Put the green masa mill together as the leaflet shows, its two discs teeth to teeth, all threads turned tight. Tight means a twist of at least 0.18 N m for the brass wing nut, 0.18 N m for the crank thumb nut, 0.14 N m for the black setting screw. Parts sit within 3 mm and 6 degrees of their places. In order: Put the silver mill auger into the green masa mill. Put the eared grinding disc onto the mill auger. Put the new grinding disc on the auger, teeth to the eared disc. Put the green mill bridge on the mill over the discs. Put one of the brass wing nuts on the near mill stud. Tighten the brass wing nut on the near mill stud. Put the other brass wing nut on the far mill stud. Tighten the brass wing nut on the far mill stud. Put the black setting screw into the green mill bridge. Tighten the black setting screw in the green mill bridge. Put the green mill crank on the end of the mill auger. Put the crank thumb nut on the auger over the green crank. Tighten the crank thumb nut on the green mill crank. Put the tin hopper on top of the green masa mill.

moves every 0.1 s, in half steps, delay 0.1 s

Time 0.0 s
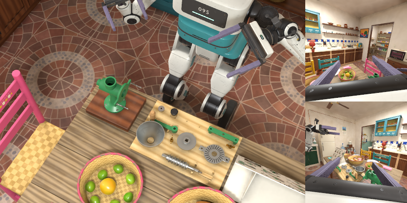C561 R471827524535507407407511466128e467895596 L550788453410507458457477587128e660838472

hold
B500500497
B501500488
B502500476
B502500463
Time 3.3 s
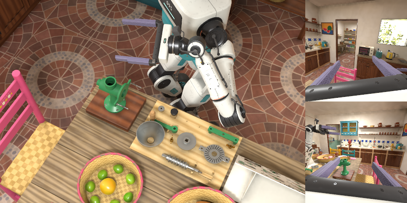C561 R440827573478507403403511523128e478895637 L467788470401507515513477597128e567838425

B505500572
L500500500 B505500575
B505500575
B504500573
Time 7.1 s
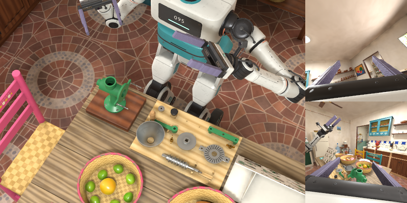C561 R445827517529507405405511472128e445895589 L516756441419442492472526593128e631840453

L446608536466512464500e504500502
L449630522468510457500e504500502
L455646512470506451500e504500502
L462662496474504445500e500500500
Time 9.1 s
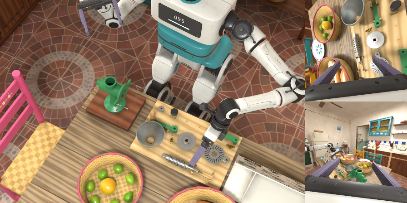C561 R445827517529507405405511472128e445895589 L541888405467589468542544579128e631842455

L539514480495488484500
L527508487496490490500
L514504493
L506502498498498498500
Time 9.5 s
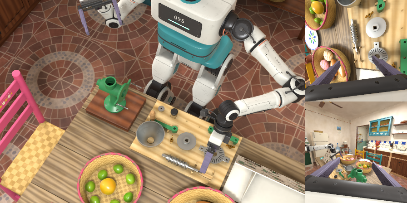C561 R445827517529507405405511472128e445895589 L550891400480591463539542582128e631842454

L500500500
hold
hold
R484498499508502500500 L500510500500500500460
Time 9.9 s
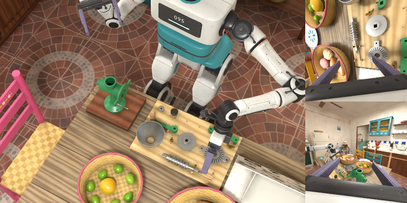C561 R445827517529507405405511472128e445895589 L551892399482590462539543582128e632842455

R464496496518504503500 L500520500500502500460
R438496489532508505500 L500524500500502500460
R423500483544512506500 L500520500500500500500
R429518467552514506500 L500512500500498500460
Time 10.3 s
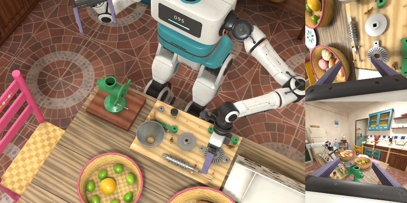C561 R437827516526520406404512476128e433885594 L551895399481590462540543581105e632842455

R448538456554516506500 L500504500500500500462
R466542460542514506500
R479536469530510505500
R487532471524508505500
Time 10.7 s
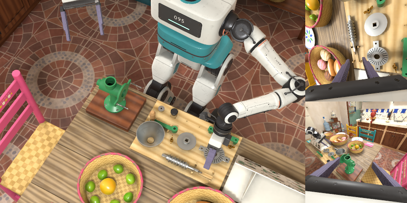C561 R425833508515555418401514491128e416859604 L551897399482591462540542581050e632843455

R489532471522508505500
R487532475520508503500
R483530479520508503500e483458477
R481528479522508505500e478490445
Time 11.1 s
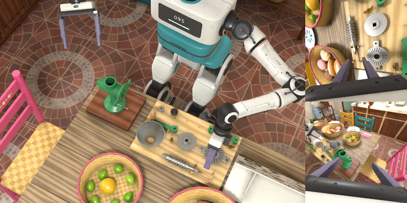C561 R422840502509569428401512499128e412842608 L551897399482591462540542581050e632843455

R481528479522508505500
R479528479522508505500
R479528483522508505500
R479526485522508505500
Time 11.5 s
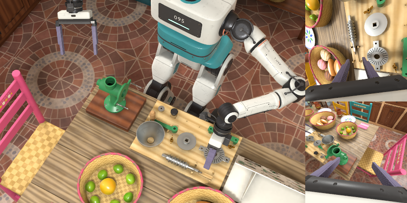C561 R418846498502580441401508507128e408841594 L551897399482591462540542581050e632843455

R484518489516506503500
hold
hold
hold
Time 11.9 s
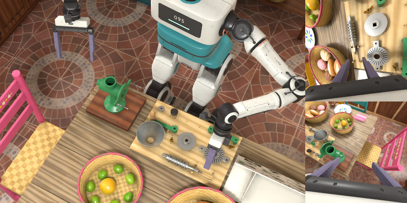C561 R414850495498587450401505512128e407841585 L551897399482591462540542581050e632843455

hold
R500500500 L502496508504492502500
L505488522506480506500
L510478538509466512500
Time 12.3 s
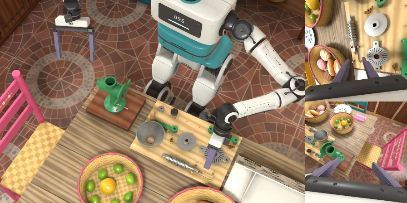C561 R414850496498587450401505512128e407841585 L551896400482591462538542583050e632843455

L516474553513456517500
L517470561515448517500
L515468563517444519500
L515468563517444519500
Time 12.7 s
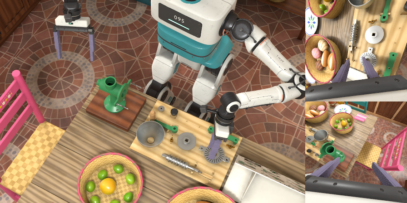C561 R414850496498587450401505512128e407841585 L554891411483592465505537593050e636839458

L517470561517444517500
L510476550515444517500
L500486534515442515500
L491502516515442515500
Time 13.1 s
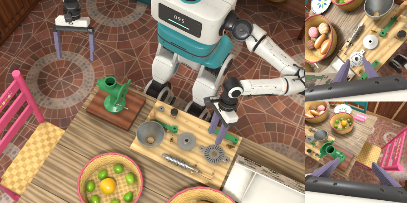C561 R414850496498587450401505512128e407841585 L557884423484594468461524589050e639835460

L484514501515442515500
L480518493515442515500
L478518491513442515500
L478520491513442513500
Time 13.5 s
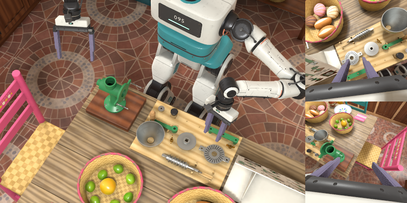C561 R414850496498587450401505512128e407841585 L554886425487595473424508565050e634840456

L480520491513442513500
L478518491511442513500
L478518493512442511500
L480518491512440511500
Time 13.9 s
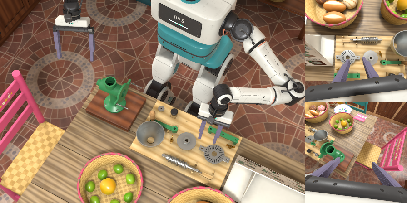C561 R414850496498587450401505512128e407841585 L549890423488597477404495526050e628846453

L480518491512440511500
L478518491510440508500
L476516491510442508500
L469514487510442508500
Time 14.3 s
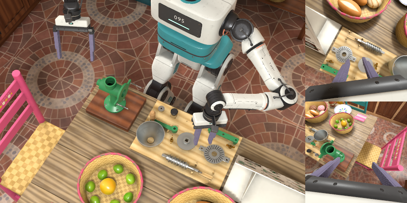C561 R414850496498587450401505512128e407841585 L545894421491598481403487480050e621851450

L459514480510440508500e447516482
L441510475510440506500e437504475
L427506469510442506500e419500472
L423504467508444506500e415496476
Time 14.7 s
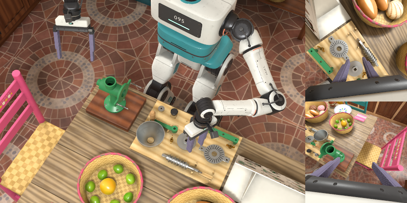C561 R414850496498587450401505512128e407841585 L535897417493599485423485438050e609854446

L427506469506448504500e423488481
L445502476504460504500
L465500484502474504500
L482500491502488502500
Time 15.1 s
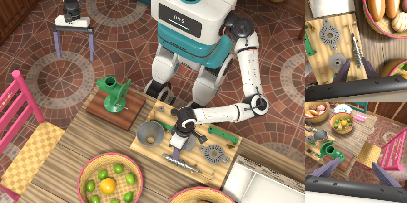C561 R414850496498587450401505512128e407842585 L520898410495599489452488413050e592852441

hold
hold
hold
hold
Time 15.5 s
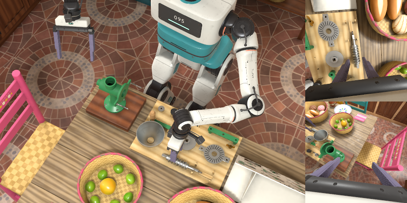C561 R414850496498587450401505512128e407842585 L518898409495599489457488411050e589852441

L500512498
L498524496
L498538496
L496546494
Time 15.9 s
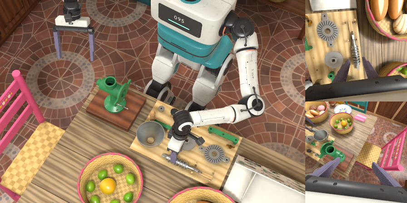C561 R414850496498587450401505512128e407842585 L518901409495599489456488411050e590853441

L496544494
L496536494
L498526498
L500516498
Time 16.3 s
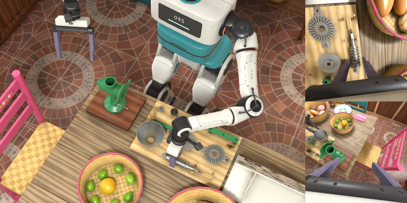C561 R414850496498587450401505512128e407842585 L517910408495599490456488411050e589856443

L500506498
hold
L500500500498500500460
L500500500498498500460
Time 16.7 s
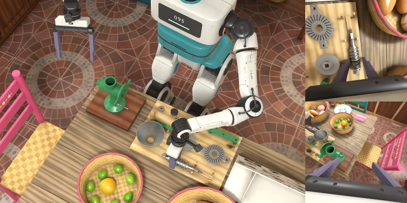C561 R414850496498587450401505512128e407842585 L517912407495599489456488411050e589857443

L500500500500498500460
hold
L500500500500500500460
L498500500500500500490
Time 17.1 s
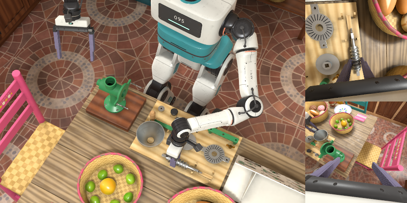C561 R414850496498587450401505512128e407842585 L517912407495599489457488411034e589857443

L498500500500500500490
L500500500500500500490
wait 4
L498490500
L500478500500502500500
L500458502498506500500
L504448508496514500500
L509448516494530498500
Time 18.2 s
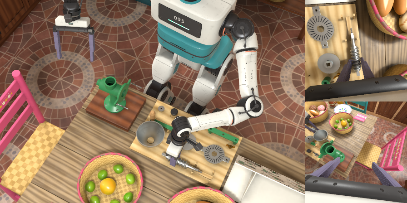C561 R414850495498587450401505512128e407842585 L517908408495599489455488411034e589856442

L515456525494544496500
L517462531492552496500
L519468533490558494500
L515470533490560492500
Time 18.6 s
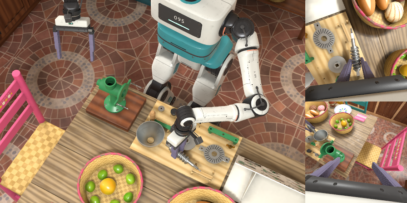C561 R414850496498587450401505512128e407842585 L520899413493599486431485430034e595852442

L509468532490560492500
L499468532490560492500
L491470530488560491500
L483470529488560491500
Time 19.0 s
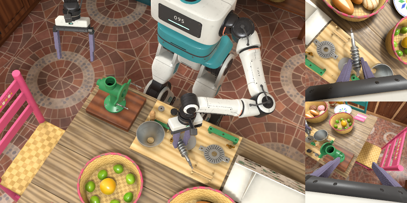C561 R414850496498587450401505512128e407842585 L522893420491598482406486469034e599849441

L481468527488560491500
L481468527488560489500
L481470527486558489500e488466491
L479470527486558489500e490458490
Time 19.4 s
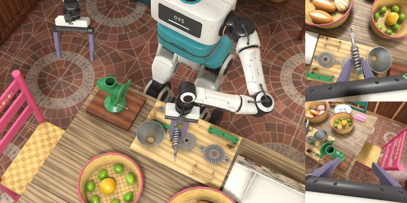C561 R414850496498587450401505512128e407842585 L518887426489597478402493516034e596846440

L481470527486558489500
L481470529487558487500
L479468529487558487500e484460493
L479468527487558487500e480456495
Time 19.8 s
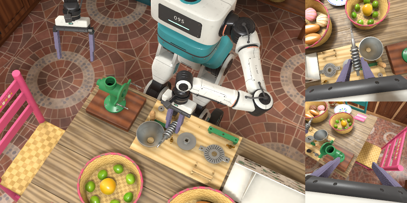C561 R414850496498587450401505512128e407842585 L513881432487596474418505557034e593839438

L479470527485558485500e480470495
L479480531485558485500e474480497
L477486533485558485500
L474494535485556485500
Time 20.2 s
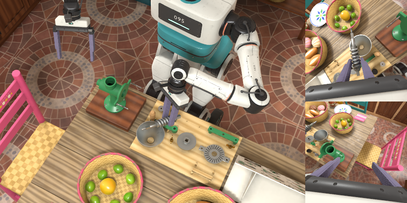C561 R414850496498587450401505512128e407842585 L509876438485594470452520586034e588832437

L474498535485556485500
L474502537485556483500e468466503
L472502537485556483500e468460503
L472502537485554483500
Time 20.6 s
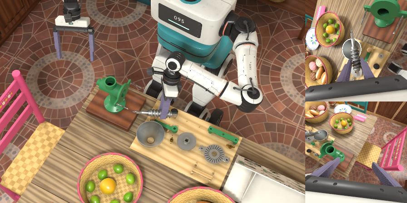C561 R414850495498587450401505512128e407841585 L503876446483592466496534594034e581827437

L477502533485550483500
L483498525489538487500
L489498518492524492500
L496498508496512498500
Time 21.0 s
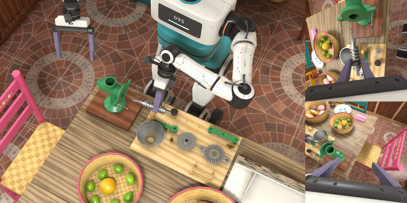C561 R414850496498587450401505512128e407842585 L498877452481591463534542584034e574824438

hold
L500496500
hold
hold
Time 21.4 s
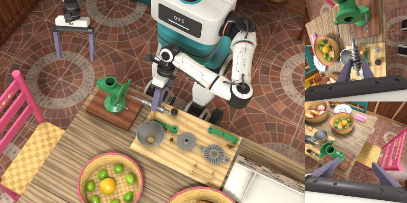C561 R414850496498587450401505512128e407842585 L497877453481590462539543582034e573823438

hold
hold
L492498506
L482498509
L467500515
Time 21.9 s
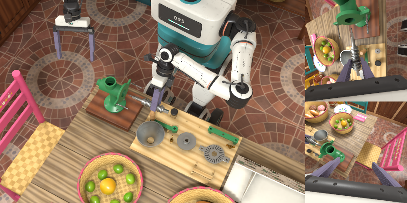C561 R414850496498587450401505512128e407842585 L496877454481591462539542582034e572823438

L455500518498502500500
L449500524
L449498524
L455496524
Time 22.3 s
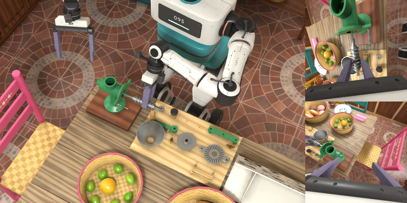C561 R414850496498587450401505512128e407842585 L486878458481590462540543581034e562823441

L459496522
L469496517
L481496511
L492496506
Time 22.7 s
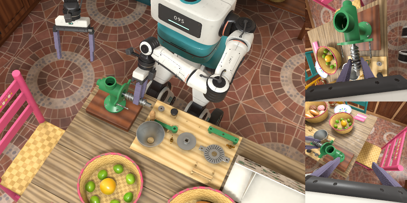C561 R414850496498587450401505512128e407842585 L478878462481590462540543581034e552823444

hold
hold
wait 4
L494496504
L490496506
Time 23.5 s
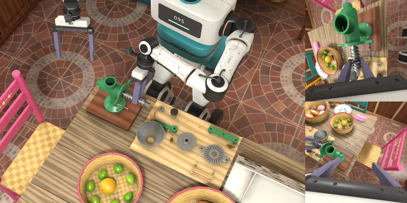C561 R414850496498587450401505512128e407842585 L477878462481590462540543581034e551823445

L490498506
L494498504
L498496504
L496496504
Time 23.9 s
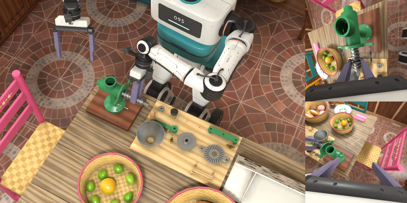C561 R414850496498587450401505512128e407842585 L475878463481590462540543581034e550823446

L496496504
L494496504
L492496504
L492498504
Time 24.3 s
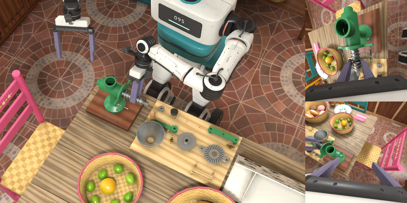C561 R415850496498587450401505512128e407842585 L475878463481590461540543581034e549823446

L490500506
L488500505
hold
hold
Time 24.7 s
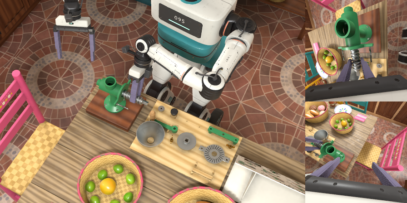C561 R415850496498587450401504512128e407842585 L475878463482590461540543581034e548822446

L494500502504502506500
L500500500504504508500
L512500493502502504500
L514496493502502504500
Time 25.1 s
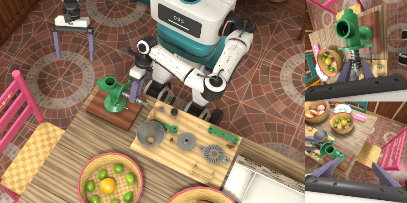C561 R414850496498587450401505512128e407842585 L475878463478590463540543581034e550823445

L508496496
hold
hold
L498496502
